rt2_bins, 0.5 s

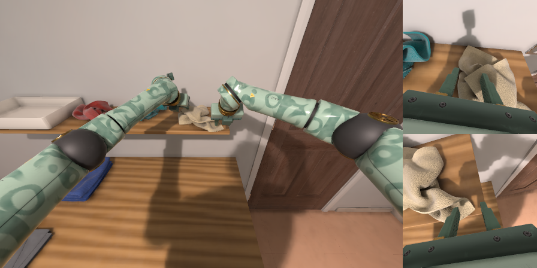R 648 -90 1199, 57 0 -82, 0 -100 0, 42. L 760 92 1222, 75 -15 -64, -19 -98 0, 45. Base. Head 0 35. Camera 120 0 1517, 81 0 -58, 0 -100 0

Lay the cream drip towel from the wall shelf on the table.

0 128 129 127 128 128 128 157 128 128 128 128 128 128 152 128 128 128 128 128
